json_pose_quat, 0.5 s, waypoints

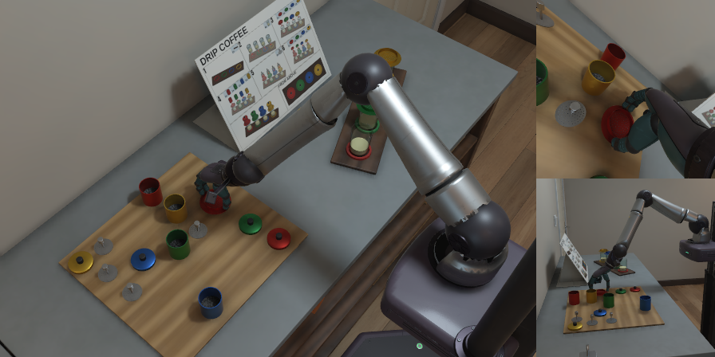R 658 120 895, 0 0 -100, 100 0 0, 63, tips 15 8 125, 24 87 126, 6 86 126, -10 40 66, -21 39 59. Base. Camera -35 720 2180, 39 -46 -80, -76 -65 0
{"arm": {"position": [0.658, 0.120, 0.895], "rotation": [0.000, 0.707, 0.707, 0.000], "gripper": 0.063, "thumb": [0.015, 0.008, 0.125], "index": [0.024, 0.087, 0.126], "middle": [0.006, 0.086, 0.126], "ring": [-0.010, 0.040, 0.066], "little": [-0.021, 0.039, 0.059]}, "base": [0.000, 0.000, 0.000]}

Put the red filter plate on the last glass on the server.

{"arm": {"position": [0.658, 0.120, 0.891], "rotation": [0.001, 0.707, 0.707, 0.000], "gripper": 0.058, "thumb": [0.015, 0.013, 0.125], "index": [0.024, 0.083, 0.126], "middle": [0.006, 0.081, 0.126]}}
